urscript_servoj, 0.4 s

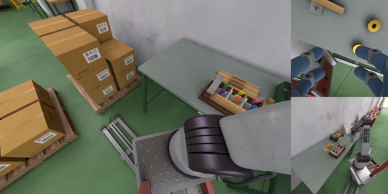R joints 108 30 107 -9 46 20, 108 -491 95, -9 7 -99, -52 -85 -1, 48, tips 19 -32 146, 18 32 147, -18 32 147, -18 -32 146. Torso joints 381. Base. Camera 292 175 519, 54 -12 -83, -21 -98 0
servoj([1.8770, 0.5201, 1.8606, -0.1546, 0.8058, 0.3547])
rq_move(158)
set_thumb([0.019, -0.032, 0.146])
set_index([0.018, 0.032, 0.147])
set_middle([-0.018, 0.032, 0.147])
set_ring([-0.018, -0.032, 0.146])
set_torso([0.381])
set_base([0.000, 0.000, 0.0000])

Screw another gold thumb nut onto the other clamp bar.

servoj([1.9490, 0.6329, 1.7859, -0.1830, 0.7074, -0.0383])
